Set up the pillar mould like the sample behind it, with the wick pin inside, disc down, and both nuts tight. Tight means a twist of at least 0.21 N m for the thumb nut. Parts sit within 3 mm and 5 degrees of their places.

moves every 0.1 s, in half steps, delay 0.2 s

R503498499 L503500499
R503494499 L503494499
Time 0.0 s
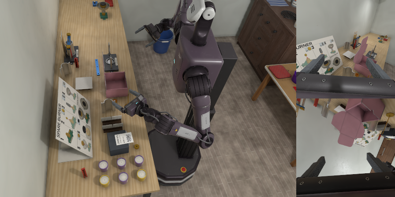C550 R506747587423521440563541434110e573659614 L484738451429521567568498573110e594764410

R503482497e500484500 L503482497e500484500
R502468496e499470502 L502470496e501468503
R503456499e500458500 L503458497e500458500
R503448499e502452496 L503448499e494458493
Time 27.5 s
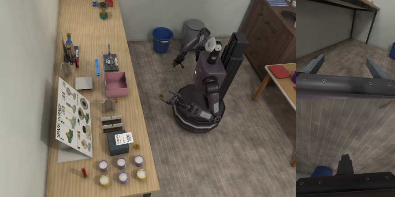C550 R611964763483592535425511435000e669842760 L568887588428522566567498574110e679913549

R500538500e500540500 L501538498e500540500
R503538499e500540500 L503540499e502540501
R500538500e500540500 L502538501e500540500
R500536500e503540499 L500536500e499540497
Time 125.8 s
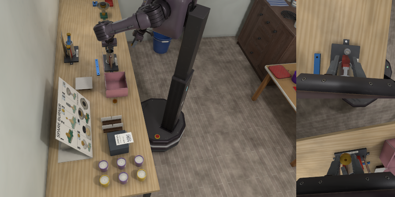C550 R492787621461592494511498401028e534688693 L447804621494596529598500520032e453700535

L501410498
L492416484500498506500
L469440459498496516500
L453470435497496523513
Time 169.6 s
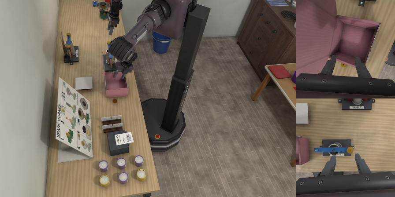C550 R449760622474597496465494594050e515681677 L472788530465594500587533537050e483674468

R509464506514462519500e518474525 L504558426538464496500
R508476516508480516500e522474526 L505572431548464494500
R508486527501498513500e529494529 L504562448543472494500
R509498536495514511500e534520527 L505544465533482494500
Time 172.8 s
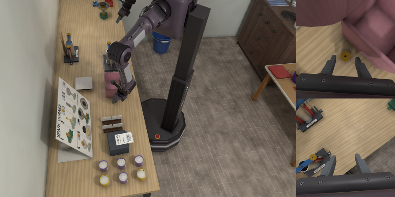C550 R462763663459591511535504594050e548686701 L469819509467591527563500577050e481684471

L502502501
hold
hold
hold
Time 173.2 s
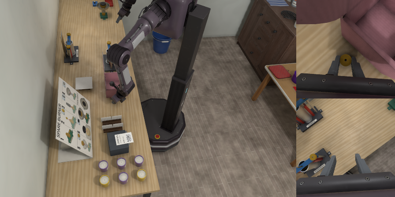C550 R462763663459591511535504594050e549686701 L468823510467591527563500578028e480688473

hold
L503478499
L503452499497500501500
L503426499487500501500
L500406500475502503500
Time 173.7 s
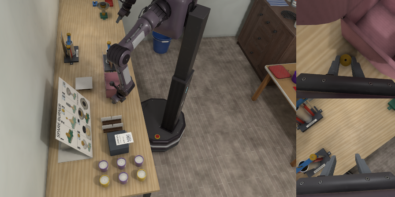C550 R462763663459591511535504594050e548686701 L468822510467591527563500578028e480686472

L501394498467502502500
L502394501463500500500
L500404511467502502500
L497416524473504502500
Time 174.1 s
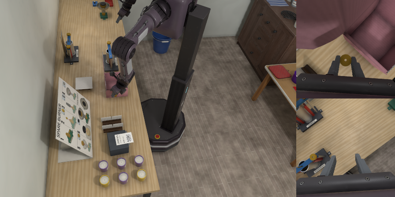C550 R462763663459591511535504594050e549686701 L468802509467594511563514576028e488669465

L495436545483504500500
L491452563492506499500
L490472582502508501500
L490486599510508502500
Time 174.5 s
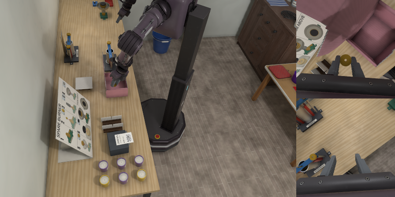C550 R462763663459591511535504594050e548686701 L467784515466594493565529570028e493662463

L488496609515510500500
L486498613517512500500
L488498614517510500500
L489498617518510499500e438550552
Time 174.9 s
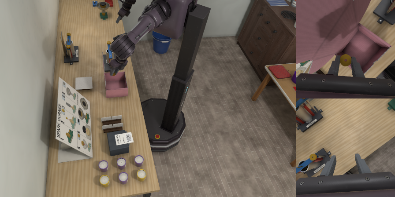C550 R462763663459591511535504594050e548686701 L463780535466594501569525567028e484672468

L490498615521512496500e447538556
L488498614522512494500
L490498615523512492500
L490500608521512491500
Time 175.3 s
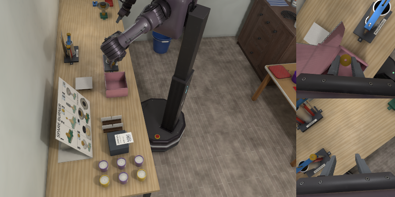C550 R462763664459591511535504594050e549686701 L460780561467593517575515564028e471682478

L494510578516508493500
L498518542510504497500
L502514516504502500500
hold
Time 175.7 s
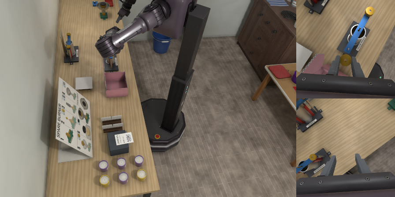C550 R462763664459591511535505594050e549686701 L457781583475591532581501559028e464689489

hold
hold
hold
hold
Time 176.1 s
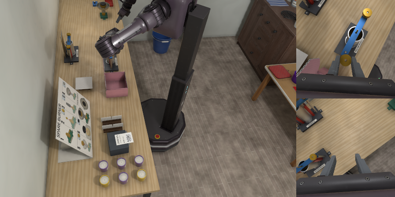C550 R462763663459591511535504594050e549686701 L457783585475591534581500559028e463690490

hold
L501498498
hold
hold
hold
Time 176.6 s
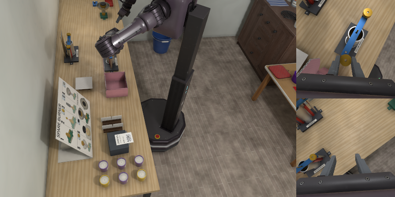C550 R462763664459591511535505594050e549686701 L456783585475591534581500559028e463690490

L496504509
L489510517
L487514521
L490518520
L495518511
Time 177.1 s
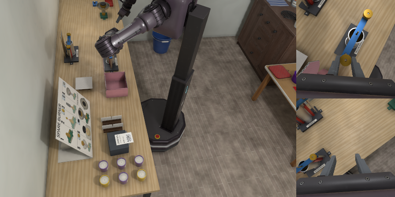C550 R462763663459591511535504594050e549686701 L455784587475591534581500558028e462691492

L501516503
L502512496
L503508497
L503504499
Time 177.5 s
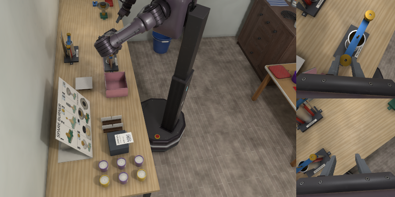C550 R462763664459591511535505594050e549686701 L453788590475591534581500558028e461694495

hold
hold
L502498501
hold
hold
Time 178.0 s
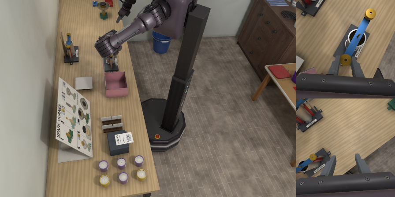C550 R462763664459591511535504594050e549686701 L453789590475590534581500558028e461694495

hold
L502500501502500501514
hold
hold
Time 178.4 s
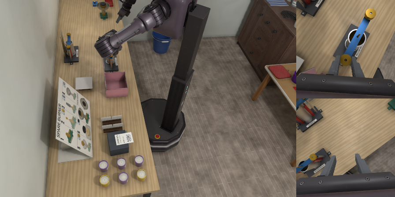C550 R462763663459591511535504594050e549686701 L453789590475591534581500558028e461694495

hold
hold
hold
L503500497495500496500
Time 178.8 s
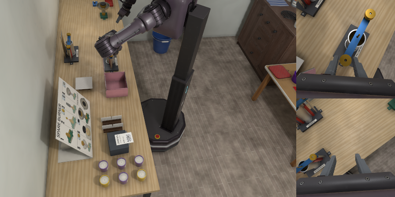C550 R462763664459591511535504594050e549686701 L453789590475590535581500558037e462694495

L503502497481500488500
L501502498473500482500
L500502500468500478500
L503500499466500478500
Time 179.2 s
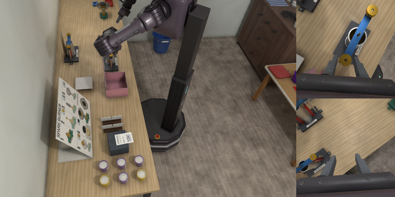C550 R462763663459591511535504594050e549686701 L454790590481594527582500558042e460695499

L503496497468500478500
L503496497473498481500
hold
L503498497496500498500
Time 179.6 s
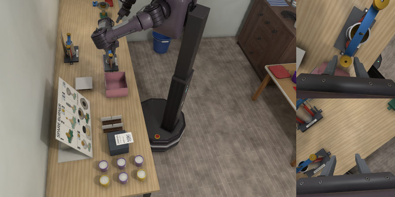C550 R462763664459591511535505594050e549686701 L453790590497600504581500558042e454697515

hold
hold
L502500501500456500494
L502500501500412500500e500502506
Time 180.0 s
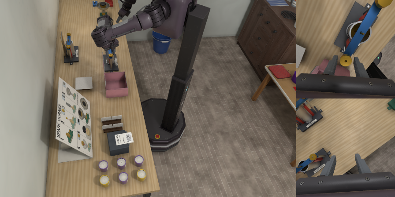C550 R462763664459591511535505594050e549686701 L454790589500600500581500559042e453697519

L503498499500398500500e498496506
L501496498500398500500
L503500497500398500500e498498506
L501500498500396500500
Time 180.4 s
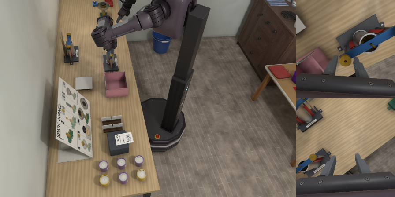C550 R462763664459591511535505594050e549686701 L454790590500600500532500595036e453697519

L500498500500396500500e500500506
L503500499500396500483e498498506
L502498501500398500500
L503498499500412500500e497496507
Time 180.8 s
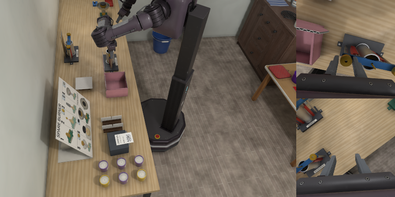C550 R462763664459591511535505594050e549686701 L454790589500600500455500589029e453698519

L502498496500484500500
L502498496500562500500
L502498496500598500500
L501498498500606500500e488474513
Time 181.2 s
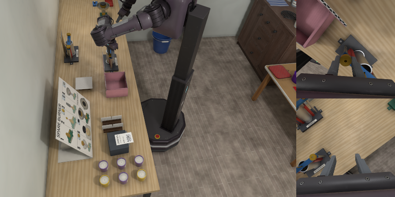C550 R462763664459591511535505594050e549686701 L454790590500600500424500565029e453696520

L501498498500606500500
L501498498499606502500
L501498498499606502500
L501498498500604500500
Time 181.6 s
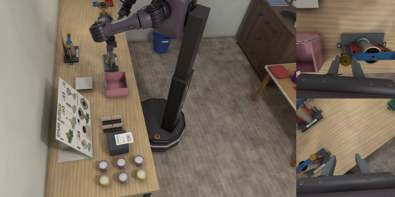C550 R462763664459591511535505594050e549686701 L454790590500600500491500600029e451692522

L501498498500606500500
L501498498500606500500
L503498499500606500500
L503498499500606500500
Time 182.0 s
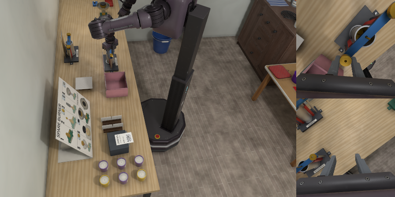C550 R462763664459591511535505594050e549686701 L454790589500600500573500568029e449688523

L503498499500604500500
L503498499500606500500
L503498499500606500500
L503498499500606500510
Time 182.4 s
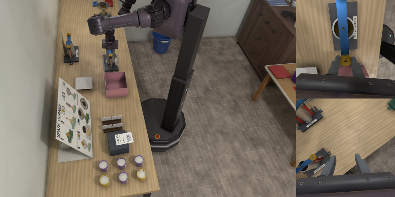C550 R462763664459591511535505594050e549686701 L454790589500600500600500495029e448684525

L503498499500606500507
L503498499500590500500
L503498499500516500500
L503498499500436500500
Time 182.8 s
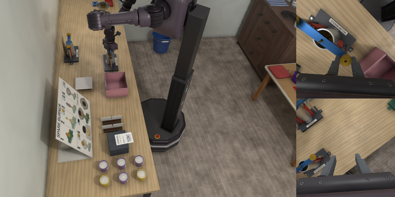C550 R462763664459591511535505594050e549686701 L453790589500600500572500431029e447679528

L501498498500400500500
L501498498500396500500
L502500496500394500500e505520493
L501500498500394500500
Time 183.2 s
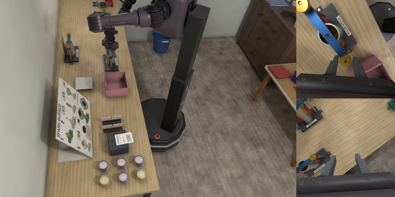C550 R462763664459591511535505594050e549686701 L454790590500600500588500452036e447681527

L502498501500394500500
L503498499500394500500
L501500498499394502500
L501500498499394502500
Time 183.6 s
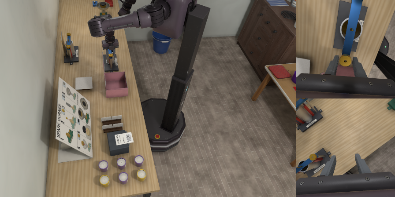C550 R462763664459591511535505594050e549686701 L454790590501600500595499530036e449686524

L503498499500396500500
L503498499500396500500e505516498
L503498499500394500500
L503500499500394500500
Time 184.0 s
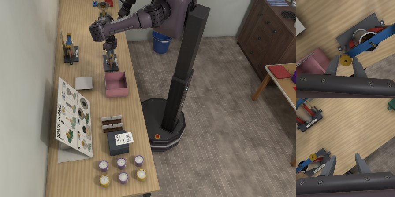C550 R462763664459591511535505594050e549686701 L454790589500600500544500590036e450691522

L501500498500394500500
L501498498500394500482
L503498499500394500500
L503500499499410502500e503510503
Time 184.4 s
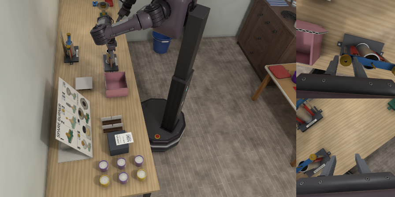C550 R462763664459591511535505594050e549686701 L454790589500600500456500590036e452695520

L503500499499484502500
L502498501500564500500
L503498499500600500500
L503498499500606500500
